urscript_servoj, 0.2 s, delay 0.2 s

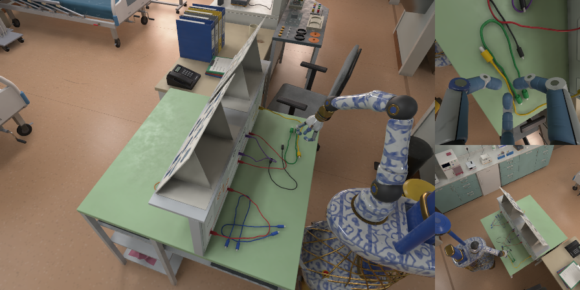R joints 70 22 23 110 13 40 -9, 411 -315 107, 34 6 -94, 62 -77 17, 22, tips 0 -19 132, 17 9 133, -16 10 133. Torso joints 465. Base. Camera 525 790 1185, 21 -62 -75, -95 -32 0
servoj([1.2173, 0.3921, 0.3966, 1.9111, 0.2325, 0.6985, -0.1605])
rq_move(215)
set_thumb([0.000, -0.019, 0.132])
set_index([0.017, 0.009, 0.133])
set_middle([-0.016, 0.010, 0.133])
set_torso([0.465])
set_base([0.000, 0.000, 0.0000])

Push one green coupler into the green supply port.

servoj([1.0260, 0.3685, 0.2282, 1.9258, 0.1946, 0.5648, 0.3210])
rq_move(214)
set_index([0.018, 0.010, 0.133])
set_middle([-0.017, 0.010, 0.132])
set_base([0.000, 0.000, 0.0001])
